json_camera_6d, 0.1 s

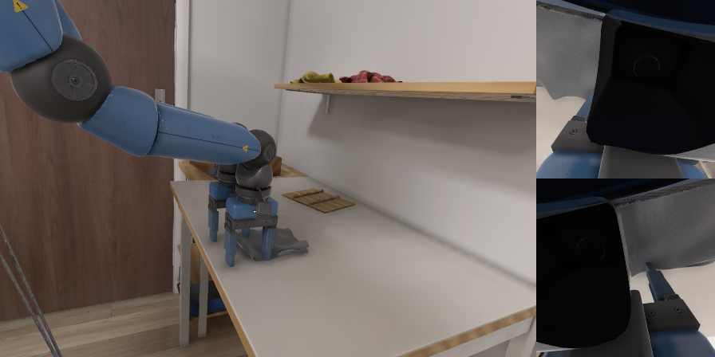R -41 160 646, -8 96 25, 90 -4 44, 70. L -91 130 742, -7 96 25, -90 5 -44, 70. Base. Camera 336, 8 -96 -25
{"right": {"position": [-0.041, 0.160, 0.646], "rotation": [-0.430, -0.262, 0.864, 0.899, -0.036, 0.437], "gripper": 0.070}, "left": {"position": [-0.091, 0.130, 0.742], "rotation": [0.432, 0.261, -0.863, -0.899, 0.045, -0.436], "gripper": 0.070}, "base": [0.000, 0.000, 0.000]}

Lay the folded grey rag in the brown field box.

{"right": {"position": [-0.044, 0.163, 0.645], "rotation": [-0.430, -0.261, 0.864, 0.899, -0.033, 0.437], "gripper": 0.070}, "left": {"position": [-0.095, 0.133, 0.742], "rotation": [0.431, 0.261, -0.864, -0.899, 0.038, -0.437], "gripper": 0.070}, "base": [0.000, 0.000, 0.000]}
